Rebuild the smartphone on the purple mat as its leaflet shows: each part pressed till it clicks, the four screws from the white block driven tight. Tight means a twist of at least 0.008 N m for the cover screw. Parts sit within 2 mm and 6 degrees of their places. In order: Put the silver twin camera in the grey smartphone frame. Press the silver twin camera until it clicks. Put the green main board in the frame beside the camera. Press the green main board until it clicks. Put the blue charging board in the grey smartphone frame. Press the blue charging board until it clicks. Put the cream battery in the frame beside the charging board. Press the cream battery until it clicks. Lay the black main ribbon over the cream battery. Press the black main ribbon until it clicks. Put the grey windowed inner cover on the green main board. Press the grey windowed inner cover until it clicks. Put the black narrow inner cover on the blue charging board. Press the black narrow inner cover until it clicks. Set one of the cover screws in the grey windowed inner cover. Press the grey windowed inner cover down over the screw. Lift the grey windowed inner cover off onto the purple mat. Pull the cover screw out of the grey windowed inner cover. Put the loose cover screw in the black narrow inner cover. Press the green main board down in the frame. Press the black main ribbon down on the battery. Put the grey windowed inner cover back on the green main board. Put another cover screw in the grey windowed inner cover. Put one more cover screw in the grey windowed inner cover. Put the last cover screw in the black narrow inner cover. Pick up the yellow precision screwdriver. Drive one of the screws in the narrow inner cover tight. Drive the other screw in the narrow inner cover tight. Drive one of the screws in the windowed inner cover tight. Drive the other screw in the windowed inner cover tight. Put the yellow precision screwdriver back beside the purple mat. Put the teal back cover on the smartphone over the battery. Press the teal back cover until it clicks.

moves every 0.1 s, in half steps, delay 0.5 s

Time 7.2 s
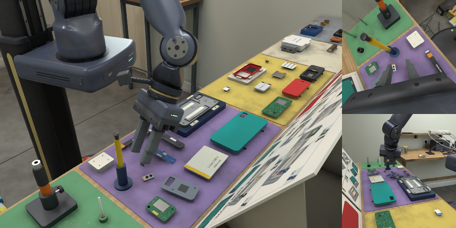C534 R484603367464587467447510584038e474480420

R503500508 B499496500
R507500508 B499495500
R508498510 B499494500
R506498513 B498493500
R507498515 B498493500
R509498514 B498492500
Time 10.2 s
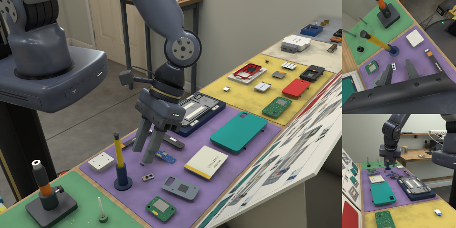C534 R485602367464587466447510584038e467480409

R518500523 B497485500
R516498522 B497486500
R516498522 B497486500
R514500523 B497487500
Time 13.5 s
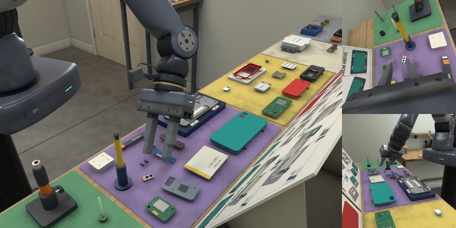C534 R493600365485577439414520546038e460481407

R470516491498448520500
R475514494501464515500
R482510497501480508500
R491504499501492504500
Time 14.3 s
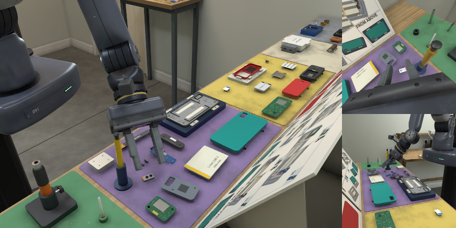C534 R490602360529572436410497456038e455478402

hold
R498498501498510494500
R498498501499524490500
R499496503496544482500
R499496503496560476500
R497496503495568472500
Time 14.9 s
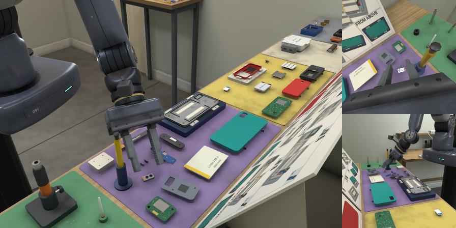C534 R489603360529572437411496454038e455478401

R496496501494574470500
R496496501496576470500
R496496501498576469500
R494496502501578470500
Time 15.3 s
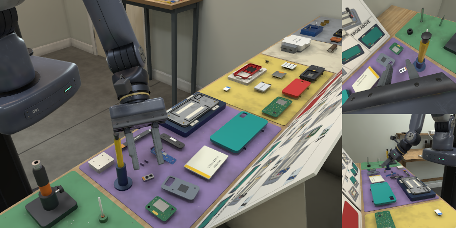C534 R489602360520568430403505478038e458480404

R494498502503578472500
R496498501506578475500
R496500501509580476500
R496500501510580478500
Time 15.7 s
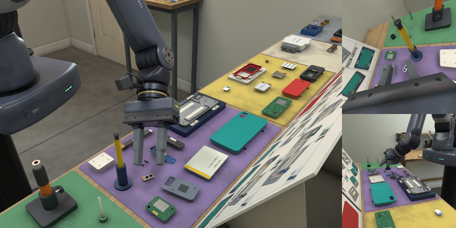C534 R489602360493565424409528532038e463484409

R497500503513578481500
R495500504516578484500
R496500501518578485500
R496500501523578488500
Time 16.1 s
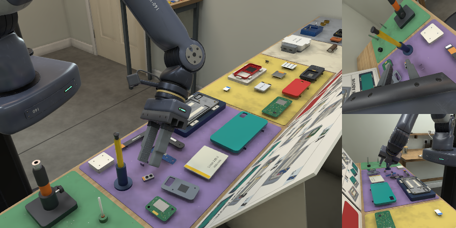C534 R488601361464571440451541577038e465487406

R494500502527578491500
R494500502530576494500
R497500503532574496500
R497502503533566498500
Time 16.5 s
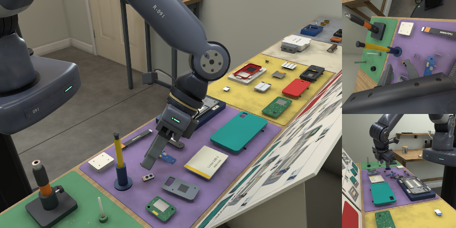C534 R488602362448582475510535593038e465490396

R496504501532556500500
R496506501523538501500
R498504501515522499500
R499502503506510500500
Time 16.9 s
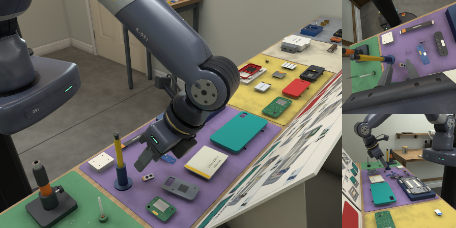C534 R488602362452585523564515576038e461495382

hold
hold
hold
hold
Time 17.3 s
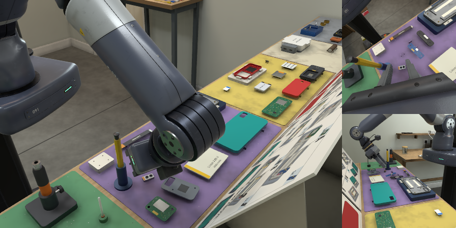C534 R488603362467577555587502549038e457501369

R496504501497500497500
R497510503492500494500
R497516505489500491500
R497520505487500492500
R497518503489500493500
R499514503
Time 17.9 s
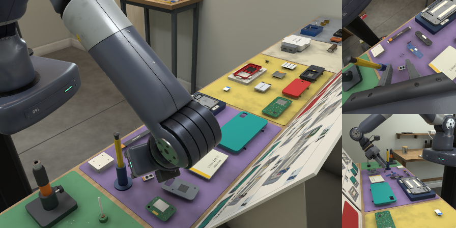C534 R488603363468576557588502547038e457502368

R498510501
R498506501
hold
hold
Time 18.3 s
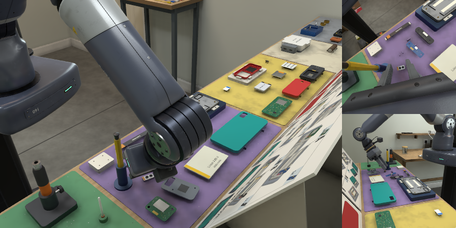C534 R487607363472581551588500547038e456499370

R498498501499500498496
hold
R498498501500500500496
hold
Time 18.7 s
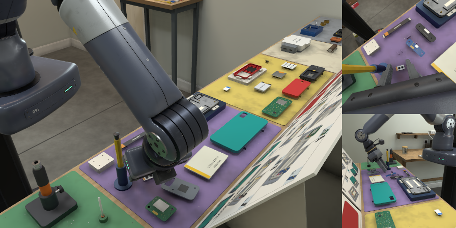C534 R487609363474583549588500547038e456499370

R498500501500500500496
hold
R498498501500500500496
R498498501
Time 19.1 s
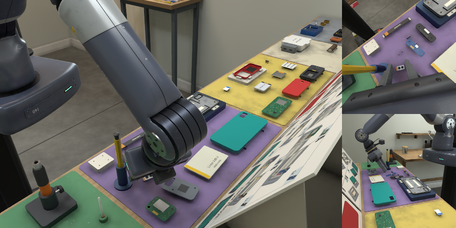C534 R487609364474583549588500547031e456499370

R498498501500500500496
hold
R498498501500500500496
hold
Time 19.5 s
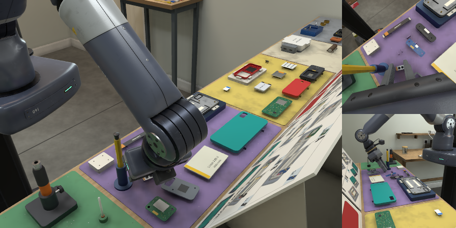C534 R487609364474583549588500547023e456499370

R498500501500500500496
hold
R498498501500500500497
hold
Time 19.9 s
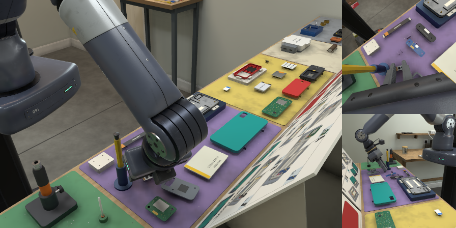C534 R487609364474583549588500547015e456499370

R498498501499500498497
hold
hold
hold
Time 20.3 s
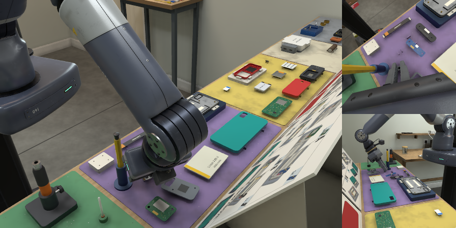C534 R487609363474583549588500547006e456499370

R500500500498500501536
hold
R498498501500500500500
hold
hold
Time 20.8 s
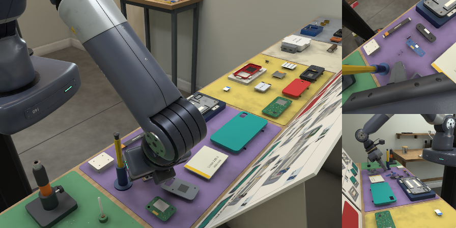C534 R487609364474583549588499547000e456499370

hold
hold
hold
hold
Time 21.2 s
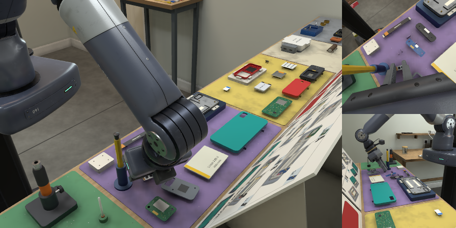C534 R487609363474583549588500547023e456499370

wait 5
R498500501
R498502501
R498504501
R498506501
R498506501
hold
hold
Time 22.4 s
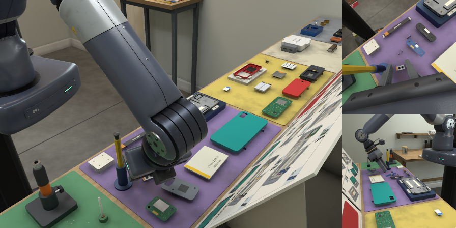C534 R487609363474583549588500547036e456499370

R498500501500500500496
hold
R498500501500498500496
hold
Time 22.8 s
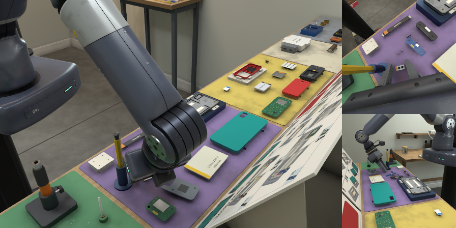C534 R487611363474583549588500547036e457500369

R498500501500500500496
hold
R496500501500500500496
hold
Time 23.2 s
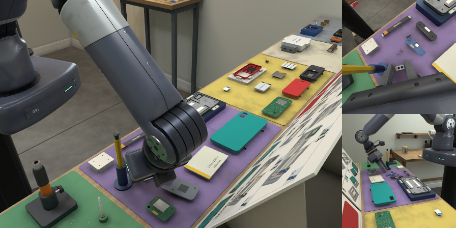C534 R487611363474583549588500547030e457500369

R496500501500500500496
hold
R498500501498500501496
R498500501498500501505
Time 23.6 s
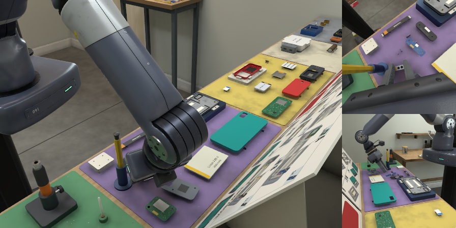C534 R487611364474583549588500547024e457500369

hold
hold
R498496501
R498492501
R498488501
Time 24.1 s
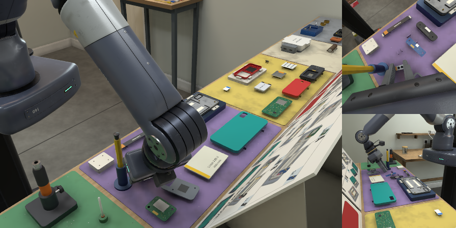C534 R487611364474583549588500547024e457500370

R500486500
R506486506
R515486514502498499500
R532482532500492500500
R549478551500490500500
R559478569500488500500
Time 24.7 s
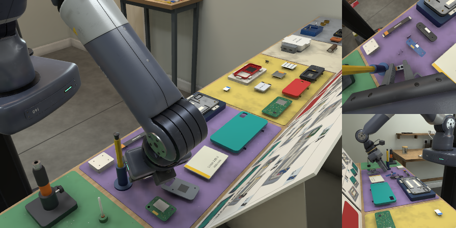C534 R487610364474583549588500547023e456499370

R562480580500486500500
R559482590500486500500
R555484596502488499500
R547488596502488499500
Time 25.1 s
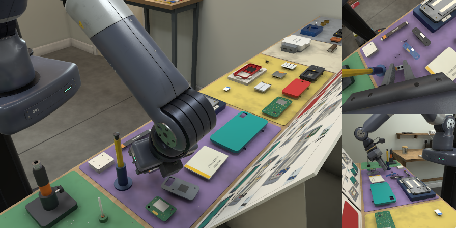C534 R491606367472583548587500550023e458498373

R542492600502488499500
R536494602500488500500
R529494606500488500500
R521498607501488497500
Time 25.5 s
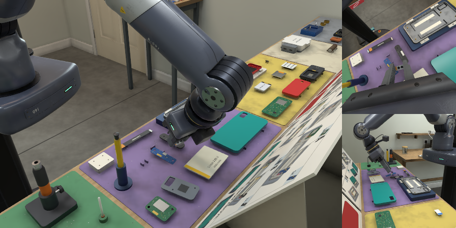C534 R505602384467583545581501558023e465498385

R513502603501486497500
R507504599500486500500
R502506588500488500500
R497506560502492499500
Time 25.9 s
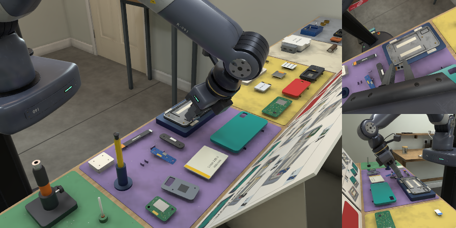C534 R514600407463583541575501566023e471500398

R495506535502496499500
R496502514
R497500503
hold
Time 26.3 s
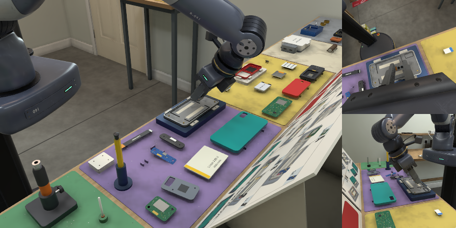C534 R518601430459583537568501574023e474501412

hold
hold
hold
hold
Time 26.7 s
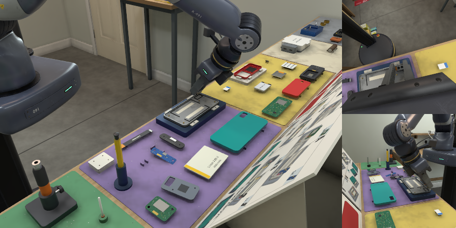C534 R517602439457583536565500576023e475502418

R497496497
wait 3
R497500499
R497502499
R499506496
R501506496
R499506498
R497504499
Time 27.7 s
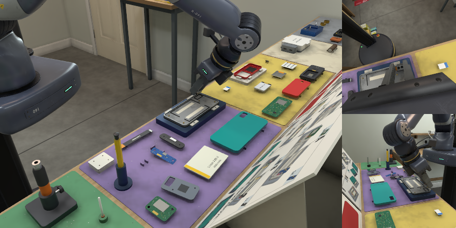C534 R517602439458583536565500576023e475502418

R497504499
hold
hold
hold
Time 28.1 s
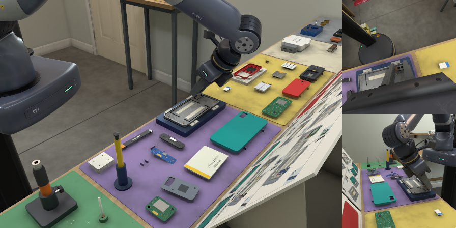C534 R518604438458583536565500576023e476503418

R497498499500500500515
R497498499500500500506
hold
hold
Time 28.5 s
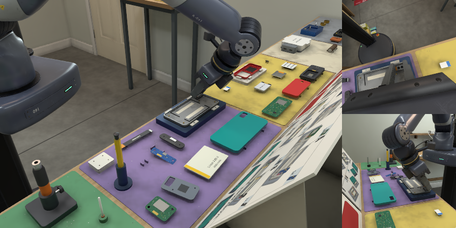C534 R518605438458583536565500576023e476503418

hold
R497494499
R498490501
R498490501
R497492499
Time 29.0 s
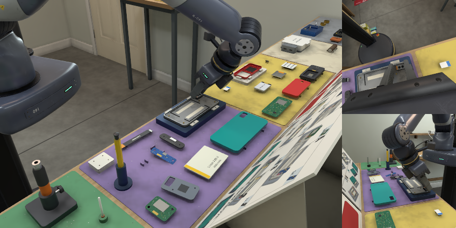C534 R518605438457583536565500576029e476504417

hold
hold
R497498499500500500496
hold
R498498501500500500496
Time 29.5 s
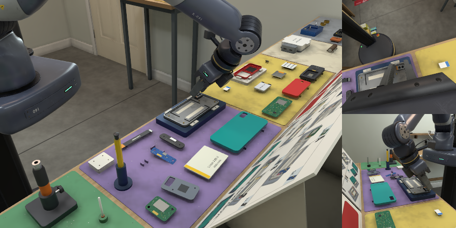C534 R518604438457583536565500576029e476503418

R498498501500500500496
R497498499499500498496
R497498499499500498496
R497498499500500500496
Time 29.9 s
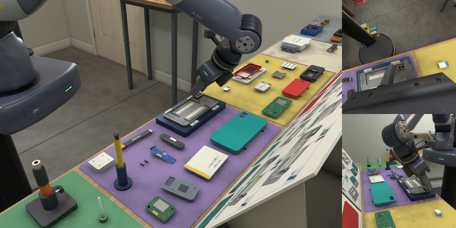C534 R518603438457583536565500576026e476503417

R497498499500500500496
R497498499500500500496
R496498499500500500496
hold
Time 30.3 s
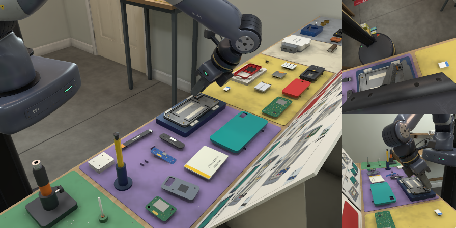C534 R518603438458583536565500576018e475502418

R498498501502500499497
hold
R497498499500500500497
hold
